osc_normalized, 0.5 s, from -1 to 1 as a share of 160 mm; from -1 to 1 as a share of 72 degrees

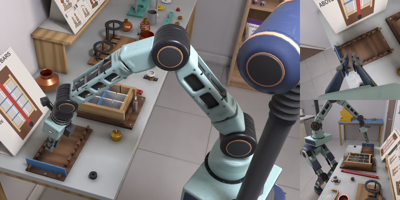R 566 277 862, 35 5 -93, 17 -98 1, 13. Base. Camera -145 747 1807, 41 -62 -67, -80 -60 6

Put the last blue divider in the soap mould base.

[-0.052, 0.253, -0.056, 0.002, 0.002, 0.129, 0.81, 0.000, 0.000, 0.000]
